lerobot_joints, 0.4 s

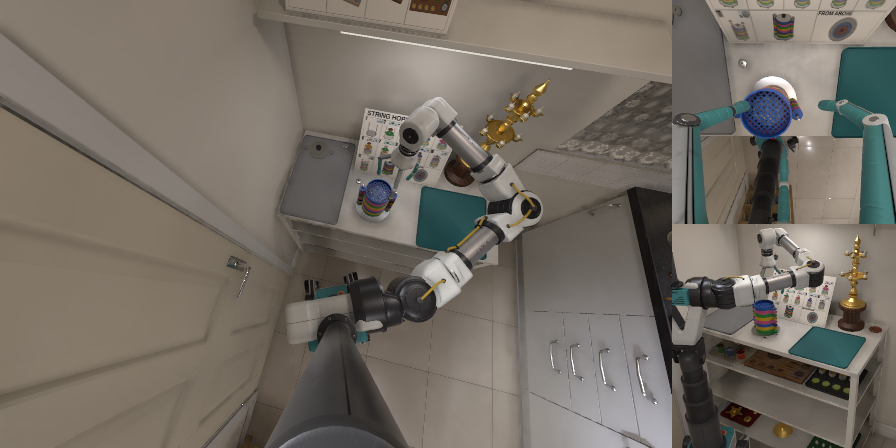R joints 98 67 -79 106 -83 106 2, 448 -294 248, 0 -1 -100, -79 -61 0, 118, tips 0 -65 199, 57 32 199, -57 33 200. Torso joints 378. Base. Camera 50 -1 1016, 33 -6 -94, -17 -99 0
{"j1.pos": 98.5, "j2.pos": 67.0, "j3.pos": -78.7, "j4.pos": 105.6, "j5.pos": -82.7, "j6.pos": 106.1, "j7.pos": 2.4, "grip.pos": 67, "thumb_x.pos": 0.0, "thumb_y.pos": -65.0, "thumb_z.pos": 199.1, "index_x.pos": 56.8, "index_y.pos": 32.3, "index_z.pos": 199.5, "middle_x.pos": -56.7, "middle_y.pos": 32.7, "middle_z.pos": 199.6, "t1.pos": 378.0, "forward.pos": 0.0, "left.pos": 0.0, "turn_left.pos": 0.0}

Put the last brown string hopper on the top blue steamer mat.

{"j1.pos": 98.4, "j2.pos": 67.0, "j3.pos": -78.7, "j4.pos": 105.5, "j5.pos": -82.7, "j6.pos": 106.0, "j7.pos": 2.3, "grip.pos": 67, "thumb_x.pos": 0.0, "thumb_y.pos": -65.1, "thumb_z.pos": 199.1, "index_x.pos": 56.5, "index_y.pos": 32.0, "index_z.pos": 199.5, "middle_x.pos": -56.5, "middle_y.pos": 32.5, "middle_z.pos": 199.6, "t1.pos": 378.0, "forward.pos": -40.3, "left.pos": -92.0, "turn_left.pos": 7.9}
